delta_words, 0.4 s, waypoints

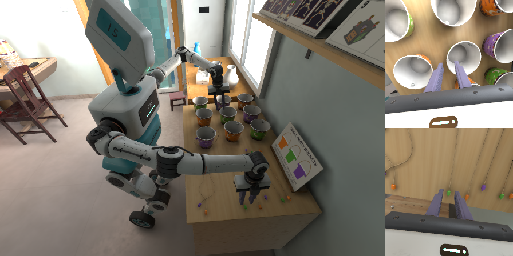R 210 753 350, 1 100 -5, 100 0 9, 33. L 163 673 950, 15 99 -1, 99 -15 -2, 33. Base. Camera 799, -2 67 75, 100 4 0

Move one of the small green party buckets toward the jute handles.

R right 0 tipaway 0 L right 2 down 32 away 1 ccw 1 B500500500
